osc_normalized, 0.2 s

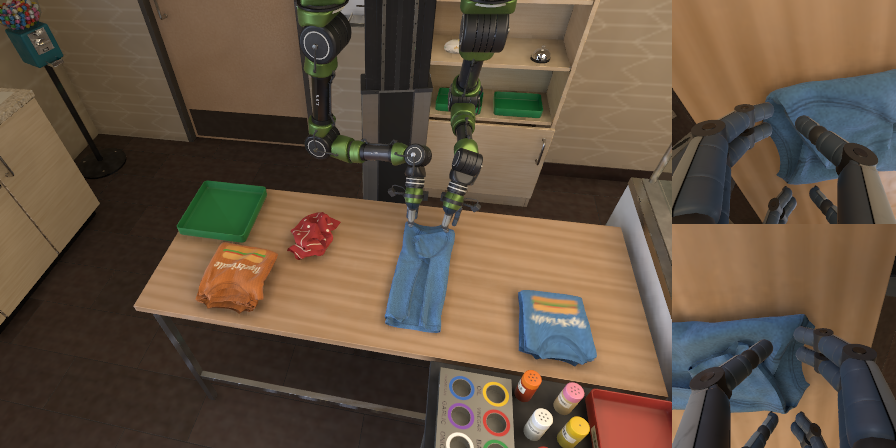R 266 44 53, -1 0 -100, -99 17 1, 22, tips 0 -20 145, 12 18 147, -12 19 146. L 296 168 53, -1 0 -100, 86 -51 -1, 22, tips 0 20 146, 12 -19 147, -12 -19 147. Base. Camera 1344 -116 1190, -68 -6 -73, -3 100 -6

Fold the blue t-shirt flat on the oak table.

[0.002, -0.002, -0.078, 0.000, 0.000, 0.000, 0.65, 0.000, 0.000, 0.000, 0.000, 0.007, 0.000, 0.000, 0.000, 0.000, -0.001, 0.000, -0.080, 0.000, 0.000, 0.000, 0.65, 0.000, 0.000, 0.000, 0.000, 0.000, 0.000, 0.000, 0.000, 0.000, 0.000, 0.000, 0.000]
